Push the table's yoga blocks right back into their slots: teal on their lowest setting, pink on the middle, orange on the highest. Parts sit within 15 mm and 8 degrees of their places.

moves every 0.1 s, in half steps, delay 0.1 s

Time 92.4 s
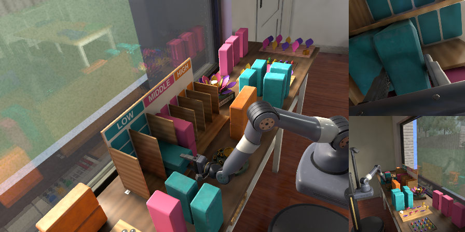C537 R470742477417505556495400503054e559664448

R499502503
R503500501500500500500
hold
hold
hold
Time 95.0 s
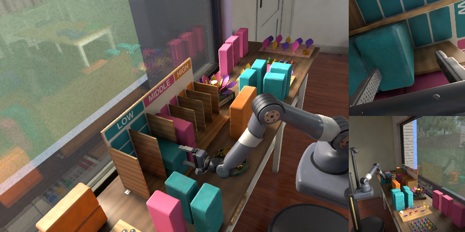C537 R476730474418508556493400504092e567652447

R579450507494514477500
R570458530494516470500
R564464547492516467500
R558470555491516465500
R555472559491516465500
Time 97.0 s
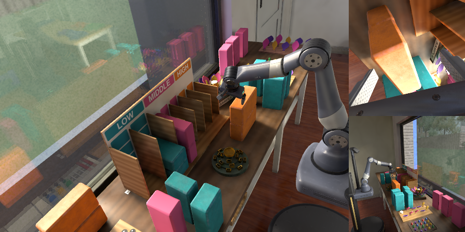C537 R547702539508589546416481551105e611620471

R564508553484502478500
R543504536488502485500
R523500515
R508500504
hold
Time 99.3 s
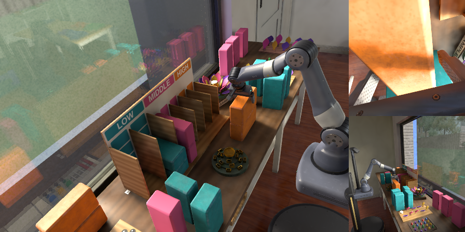C537 R564721558522591536415500553099e606627487

R502500499500500500460
R502500499500500500462
hold
hold
hold
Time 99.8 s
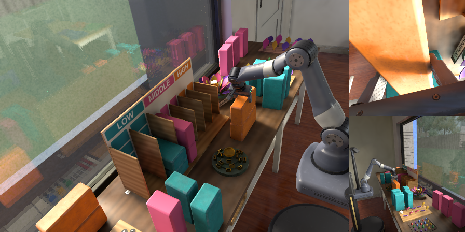C537 R564720558522591536415500553059e606626487

R503498501
R503486501
R502468499
R500446500501502504497
R496430499505504507500
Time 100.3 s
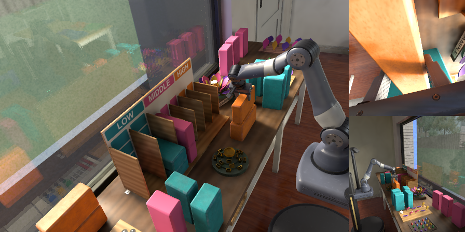C537 R564714558522591536415499553055e608625485

R491438499507508514500
R487452500509512520500
R486472503510514522500
R485484501511514524500
R485492501509514524500
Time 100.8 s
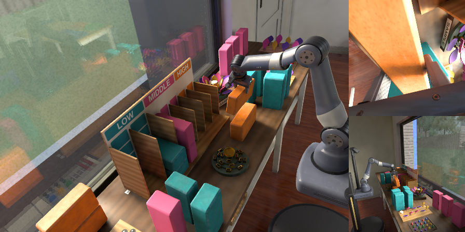C537 R561703558511590541422482560054e613622481

R485496501508514523500
R486498503508514523500
R485502501509514524500
R485502501509514524500
R485502501507514525500
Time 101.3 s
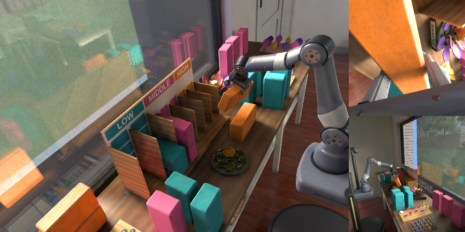C537 R556703559495587549439459568054e616619478

R486502503504514524500
R488504502505514526500
R488504502507514525500
R488502502507514525500
R488504502505514526500
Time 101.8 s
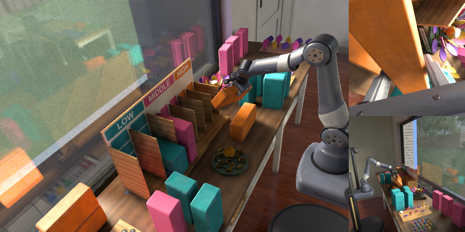C537 R552704559482582555461443572054e618619476

R491504503503512525500
R491502503503512525500
R492502503503512526500
R494504502501512527500
R494504502501512525500
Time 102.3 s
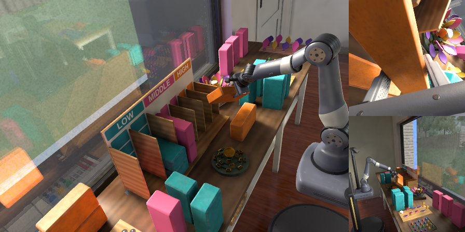C537 R549705560471575559482435574054e619618476

R494504502501512525500
R497502503499512526500
R498502505497512527500
R498500505497512527500
R499500504497510527500
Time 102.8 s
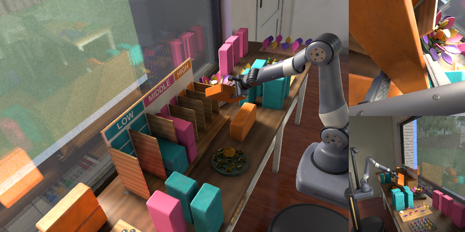C537 R548707562459567562510436576054e620618476

R499500504495510527500
R503498508495510527500
R501496508495508527500
R503496508492508526500
R503496509492508526500
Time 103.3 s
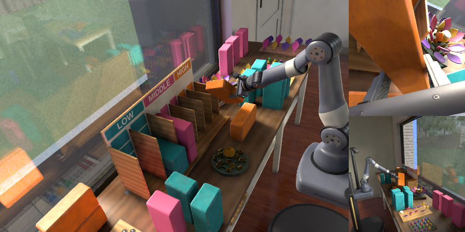C537 R548707563449559562530444577054e621618478

R502496510491506527500
R503496509488506526500
R505496509487504524500
R506496511485504524500
R507498512486504526500
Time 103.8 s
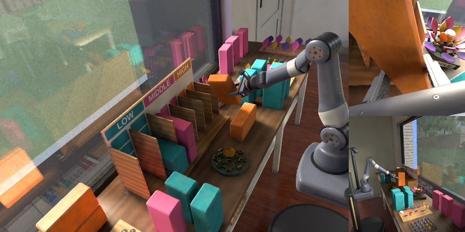C537 R548706566439552560546462580054e622619480

R507500512486504526500
R507504512484504525500
R507506512483504523500
R507510514484502521500
R507516512484502521500
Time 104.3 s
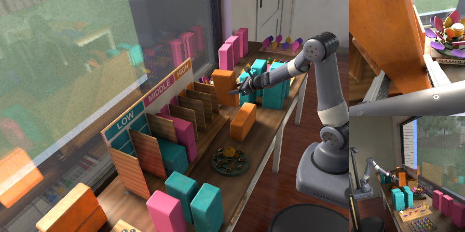C537 R550707569429546554554486583054e622621486

R506514511487502517500
R505510507491500512500
R503504503496500506500
hold
R501498497500500500500
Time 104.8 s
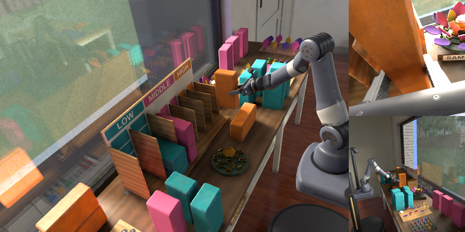C537 R551710572425542551556500583054e622623492

hold
R502498499
hold
R493500505
R484504510503498501500
R479516514
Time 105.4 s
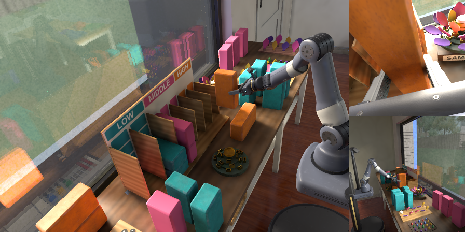C537 R549711572425542550556500583054e621623492

R478530515
R478534515
R479534514
R478538516
R476540517
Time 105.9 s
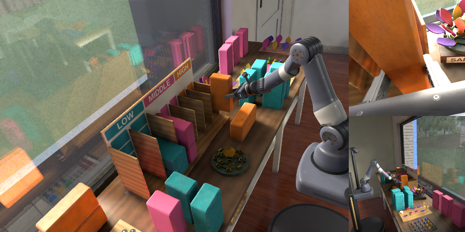C537 R542721577424542550555499584054e614631502

R473544518500500500500
R471546519
R471548519
R471546519
R471546519
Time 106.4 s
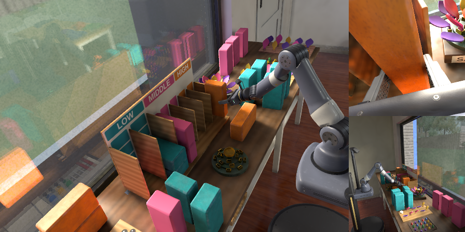C537 R535733582424542550555499584054e607639509

R473544518
R479532514
R488520509500500500535
hold
R502500499
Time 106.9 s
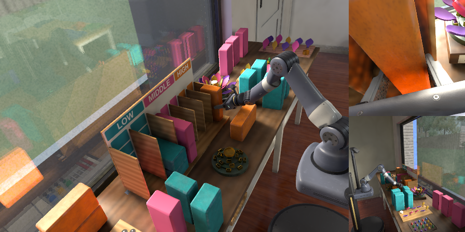C537 R529742586424542550555500584063e601649515

R501498497
hold
hold
hold
hold
R517492489
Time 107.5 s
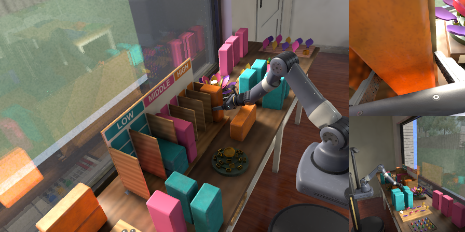C537 R528742586424542550555500584089e601649516

R532484478
R552474466
R565470457502496499500
R566468455504484494500
R557470458505474492516
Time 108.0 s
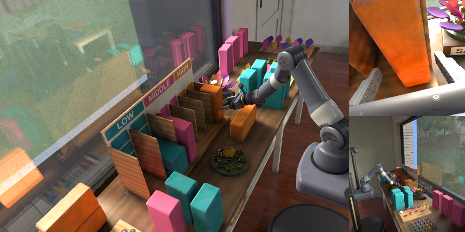C537 R542736577423542547551497586089e610639511

R543478467507470489500
R529488479506468487500
R521494486506466487500
R517496489506464487500
R516496492505466485500
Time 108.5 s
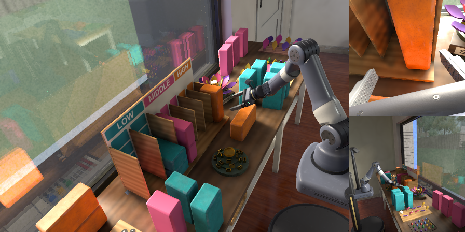C537 R550733571417549527525488596105e618635510

R516496492505468485500
R516496492505468485500
R517498494505468485500
R518498496505468483500
R517500494503468484500
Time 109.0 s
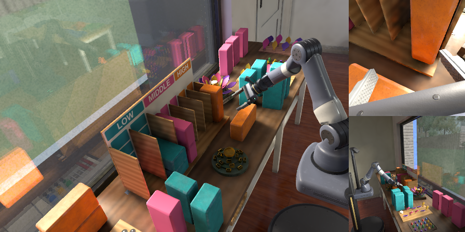C537 R555732570420560505492482598105e621636512

R517500494503468484500
R519500495505468483500
R520500497504468482500
R519500495504470482500
R519500495504470482500
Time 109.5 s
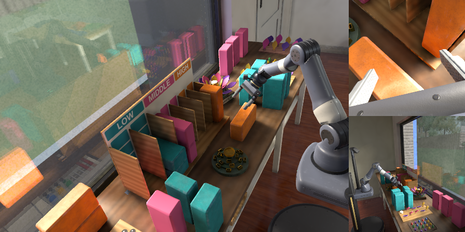C537 R560732569435574483457483589105e621639515

R520500497504470482500
R521500499504470482500
R523500498504470482500
R523500498504470482500
R523500498504470482500
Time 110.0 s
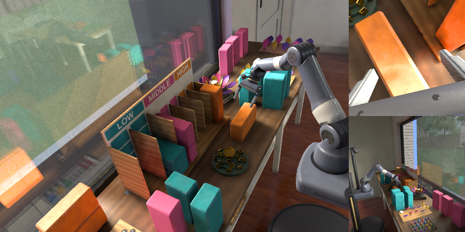C537 R565733568454584471434489574105e619641517

R523500498503470480500
R521498499502472482500
R515498501502478487500
R511500500503484490500
R506500500
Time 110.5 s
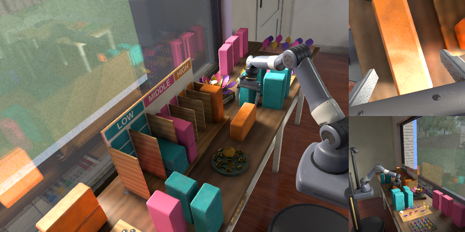C537 R570733569475590465417499555105e615645519

R504498499499498498500
hold
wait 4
R501498496
hold
hold
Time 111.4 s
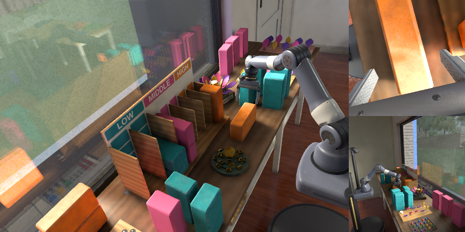C537 R571733569478591464415500553105e614645519

hold
R495516487
R489532476
R483546466
R479554461
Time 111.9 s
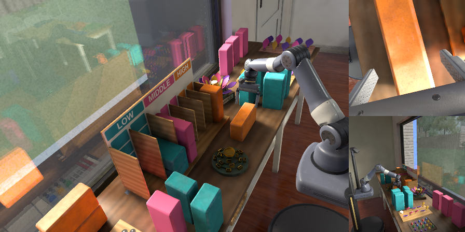C537 R569738565478591464415500553105e613645519

R481554464502502499500
R485550469500502500494
R490534478
R493520488
R498508494
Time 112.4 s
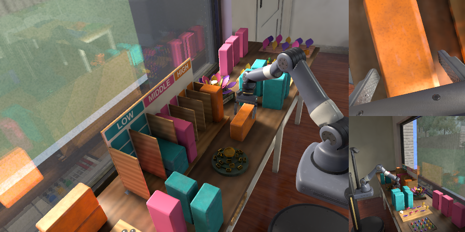C537 R564751557477591464416500554099e609647518

hold
hold
R502498499502500499460
R502498499502500499460
R502498499500500500462
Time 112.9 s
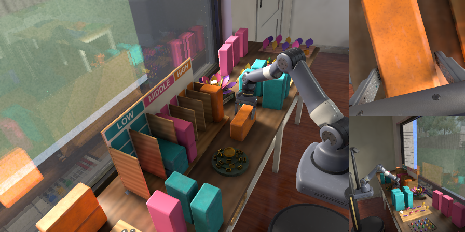C537 R564751557478591465416500554081e609647518

hold
hold
hold
R501494497
R501482497
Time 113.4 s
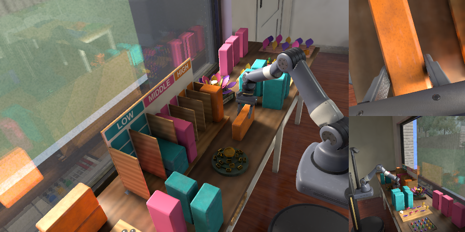C537 R564751557478591464416500554055e609647518

R499458498503498501500
R499434498504498501497
R501430497509494501500
R502438499517490500500
R502454499522488501500
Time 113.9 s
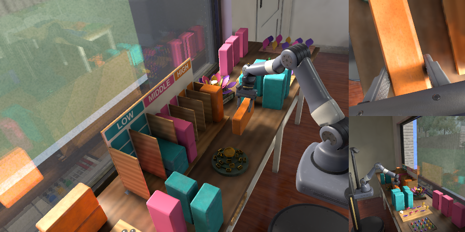C537 R564737557478593469414497551055e611641513

R503470501523488500500
R501482504525486499500
R501488504525486499500
R503492503523488500500
R503494503524486502500
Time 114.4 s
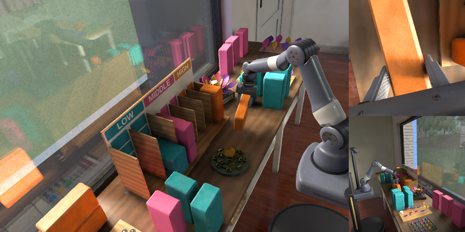C537 R564731558481598489409487538054e613632503

R503496503526486501500
R502496506525486499500
R502496506523486500500
R502498506524486502500
R501496504524488502500
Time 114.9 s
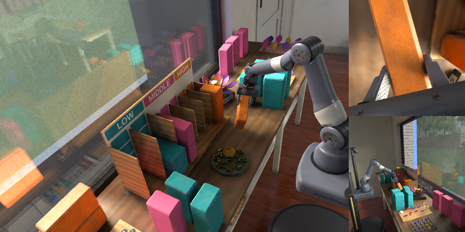C537 R565731560480598509405479521054e615627496

R503498503525488499500
R501496504525486499500
R501496504523486500500
R502496506524486502500
R502498506524484502500
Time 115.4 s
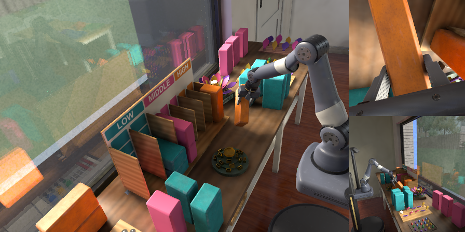C537 R565730561478593529403476504054e616624490

R501498504524484502500
R501498504524486502500
R503498503523486500500
R501498504523484500500
R501500504522484503500
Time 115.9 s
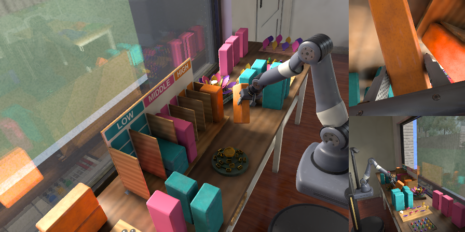C537 R565730563470583547405476482054e618622487

R503500503522484503500
R503500503522482503500
R501500502520482503500
R499502504520482503500
R499502504520480503500
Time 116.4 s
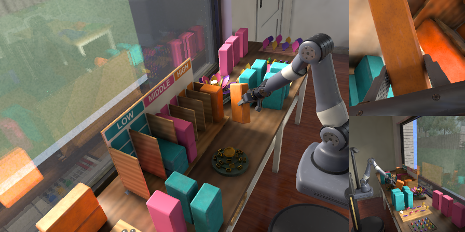C537 R565731564459571557410480461054e618622488

R499502503520480503500
R496504501518480504500
R496506501518478504500
R497504503518478504500
R496504501517478505500
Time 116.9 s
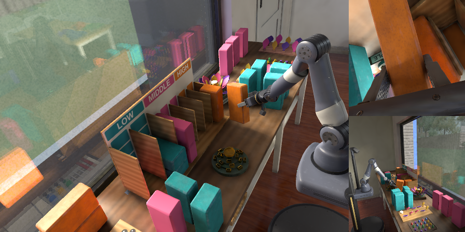C537 R564732564447560560420485442054e618624492

R494504500517478505500
R492504501516478503500
R492504501516478503500
R492506501517478505500
R492506501517478505500
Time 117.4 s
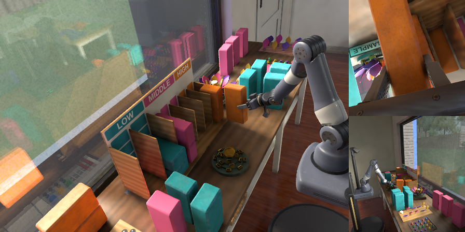C537 R561734565431548554436494424054e618629501

R494504500514482503500
R496502501510488503500
R497500499507492502500
R499500498
hold
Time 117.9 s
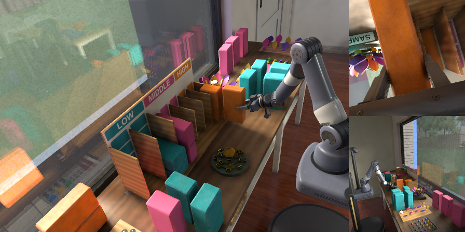C537 R560735565425542550445500417054e618632506

hold
hold
hold
R501498502
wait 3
R490508508
R478516516
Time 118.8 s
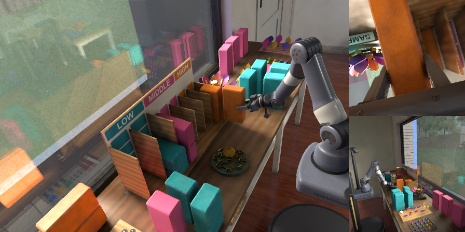C537 R560735565425542550445500417054e618632506

R470520522
R466520523
R463514526
R460508530
R459504528
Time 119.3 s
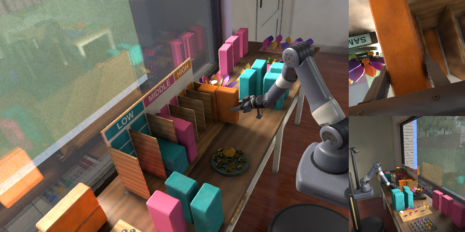C537 R549740573425542550445500417054e611639511

R462504524
R460500525
R459500528
R461502527
R464504524
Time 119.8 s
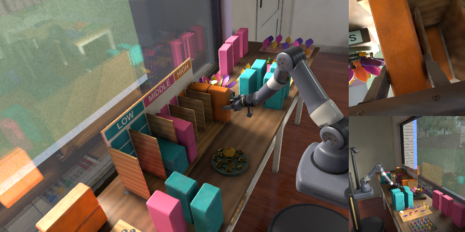C537 R539741580425542550445500417054e607643513

R478504516
R490506508500500500535
R493504505
hold
hold
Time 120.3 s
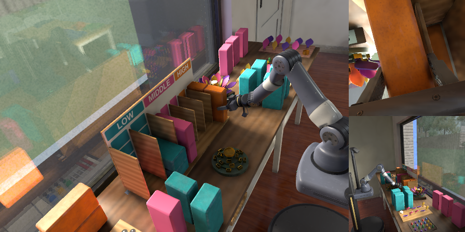C537 R534743583425542550445500417073e603647515

hold
hold
hold
hold
R516492490
